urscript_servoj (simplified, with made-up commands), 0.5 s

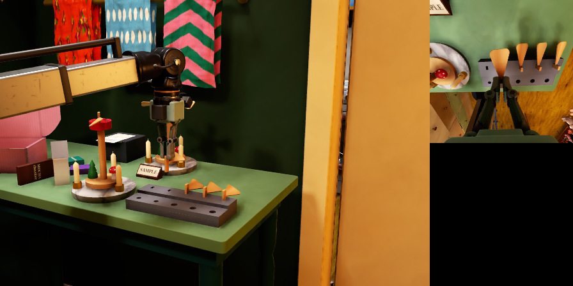R joints 20 97 148 148 -1 -98 -22, 749 -261 133, -3 0 -100, 3 -100 0, 5. Torso joints 623. Base. Camera -168 -880 426, 86 45 -24, 47 -88 0
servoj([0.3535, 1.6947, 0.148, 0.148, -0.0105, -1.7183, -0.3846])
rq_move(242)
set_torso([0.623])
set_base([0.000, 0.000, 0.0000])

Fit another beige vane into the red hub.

servoj([0.2202, 1.8354, 0.141, 0.141, 0.0065, -1.8393, -0.2207])
rq_move(255)
